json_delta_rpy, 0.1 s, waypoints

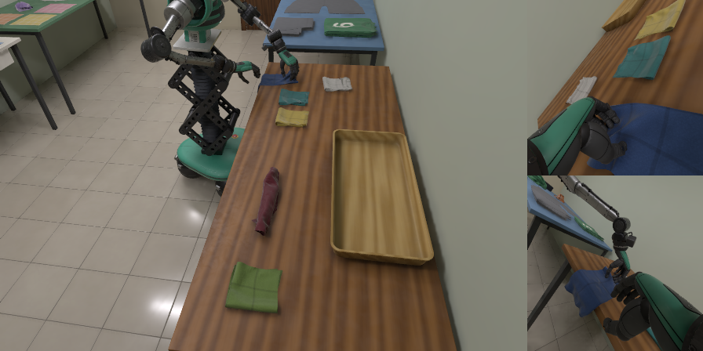R 275 -144 842, 34 28 -90, 70 56 44, 39, tips 14 20 124, 21 74 126, 4 74 125, -13 75 122, -28 76 109. L 456 -23 795, 1 0 -100, -83 56 -1, 34, tips 15 -22 124, 21 -71 125, 4 -69 125, -13 -66 122, -27 -67 110. Base. Camera 607 -1836 1680, -13 74 -66, 99 14 -3

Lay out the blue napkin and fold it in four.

{"right": {"position": {"x": -0.3, "y": 0.8, "z": -0.3}, "rotation": {"roll": 0.2, "pitch": -0.6, "yaw": -0.5}, "thumb": {"thumb_x": 0.2, "thumb_y": 0.6, "thumb_z": 0.0}, "index": {"index_x": -0.1, "index_y": -1.6, "index_z": -0.1}, "middle": {"middle_x": 0.0, "middle_y": -0.1, "middle_z": 0.0}, "ring": {"ring_x": 0.0, "ring_y": -0.1, "ring_z": 0.0}, "little": {"little_x": 0.0, "little_y": 0.2, "little_z": 0.0}}, "left": {"position": {"x": 4.2, "y": -1.4, "z": -2.0}, "rotation": {"roll": 0.0, "pitch": -0.1, "yaw": 0.0}, "grip": 0.42, "thumb": {"thumb_x": 0.0, "thumb_y": 2.1, "thumb_z": 0.0}, "index": {"index_x": 0.0, "index_y": -5.1, "index_z": 0.0}, "middle": {"middle_x": 0.0, "middle_y": -4.6, "middle_z": 0.0}, "ring": {"ring_x": 0.0, "ring_y": -10.1, "ring_z": 0.0}, "little": {"little_x": 0.0, "little_y": -10.7, "little_z": -0.4}}, "base": {"forward": 0.0, "left": 0.2, "turn_left": 0.0}}
